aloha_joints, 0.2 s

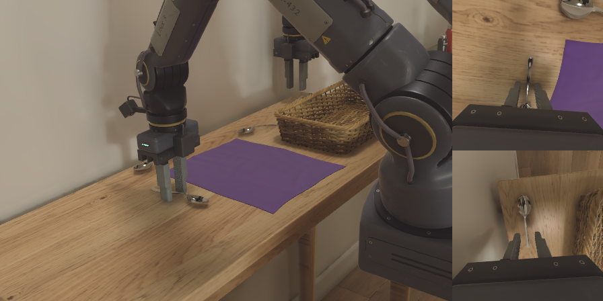R joints 6 54 -15 56 -8 66 79, 614 -356 55, 0 0 -100, -100 1 0, 28. L joints -1 43 -5 96 -25 43 18, 498 226 14, 0 0 -100, 3 -100 0, 28. Torso joints 481. Base. Camera -180 867 452, 60 -71 -37, -77 -63 -5
[-0.011, 0.747, -0.086, 1.674, -0.434, 0.748, 0.307, 0.26, 0.110, 0.946, -0.263, 0.973, -0.139, 1.153, 1.378, 0.26, 0.481, 0.000, 0.000, 0.000]

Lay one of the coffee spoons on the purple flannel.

[-0.009, 0.758, -0.088, 1.673, -0.436, 0.740, 0.308, 0.00, 0.110, 0.947, -0.263, 0.972, -0.139, 1.154, 1.378, 0.26, 0.481, 0.000, 0.000, 0.000]
